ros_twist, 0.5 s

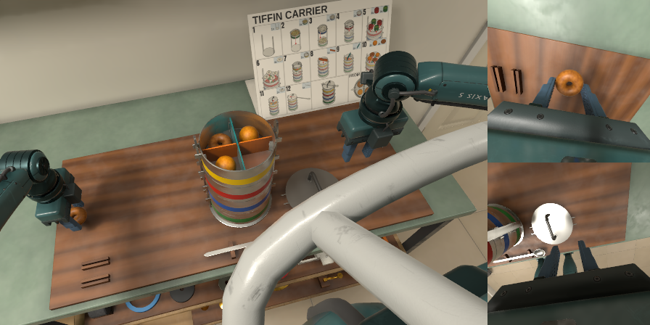R 415 -254 194, 1 0 -100, -11 -99 0, 36. L 565 371 60, 0 0 -100, 99 -17 0, 50. Base. Camera 129 99 748, 52 -18 -83, -35 -94 -2

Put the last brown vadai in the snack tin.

right_twist: {linear: {x: 0.000, y: 0.000, z: 0.000}, angular: {x: 0.00, y: 0.00, z: 0.00}}
right_gripper: {position: 0.036}
left_twist: {linear: {x: -0.079, y: -0.169, z: 0.159}, angular: {x: -0.01, y: 0.01, z: -0.33}}
left_gripper: {position: 0.048}
cmd_vel: {linear: {x: 0.000, y: 0.000}, angular: {z: 0.000}}
